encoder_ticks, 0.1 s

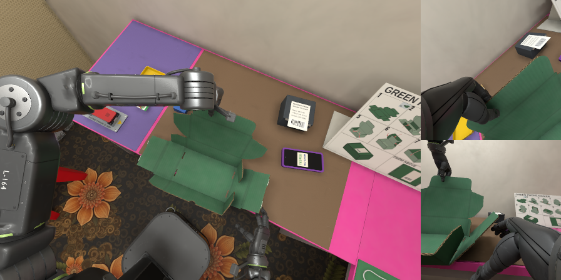R joints 25 64 -65 127 -33 -29 130, 448 -116 855, 34 68 -64, 91 -6 42, 81, tips 13 -10 103, 18 90 104, 3 89 105, -10 90 102, -24 88 86. L joints 115 35 -109 87 85 -75 69, 603 173 1045, -16 -5 -99, -94 -29 17, 0, tips 13 -30 105, 18 -42 105, 4 -43 105, -11 -42 103, -24 -42 92. Torso joints 681. Base. Camera 390 22 1556, 26 18 -95, 64 -77 2
2327,2776,1309,3491,1668,1720,3523,81,13,-10,103,18,90,104,3,89,105,-10,90,102,-24,88,86,3354,2448,803,3039,3011,1189,2832,0,13,-30,105,18,-42,105,4,-43,105,-11,-42,103,-24,-42,92,681,0,0,2048

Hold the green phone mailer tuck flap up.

2327,2776,1309,3491,1668,1720,3522,81,12,-10,103,18,89,104,4,90,105,-10,90,102,-24,87,86,3426,2470,743,3165,2981,1215,2935,0,15,-46,98,17,-34,102,4,-40,103,-10,-38,101,-23,-41,92,681,0,0,2048
